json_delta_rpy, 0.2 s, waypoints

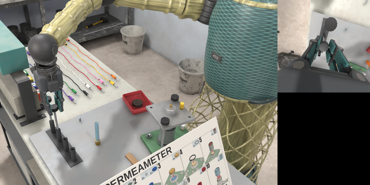R 906 -49 196, 0 0 -100, -100 -10 0, 27. Base. Camera 1047 772 840, -41 -69 -59, -87 49 4

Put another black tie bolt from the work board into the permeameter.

{"arm": {"position": {"x": 0.3, "y": -0.4, "z": 25.6}, "rotation": {"roll": 0.0, "pitch": 0.0, "yaw": 2.5}, "grip": 0.19}, "base": {"forward": 0.1, "left": 0.0, "turn_left": 0.0}}
